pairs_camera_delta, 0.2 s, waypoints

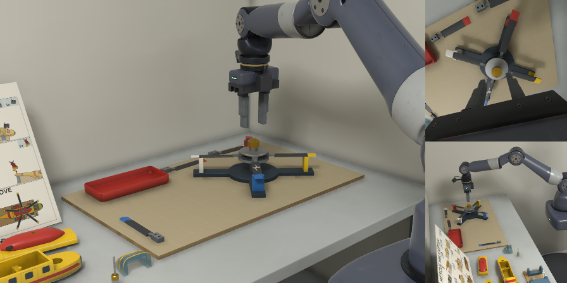R 94 -48 1418, 1 95 31, 81 -18 55, 42. Base. Camera 533, -1 -95 -31

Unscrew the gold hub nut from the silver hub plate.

position x=+2 y=+16 z=+6 | base forward=+0 left=+0 turn_left=+0.0
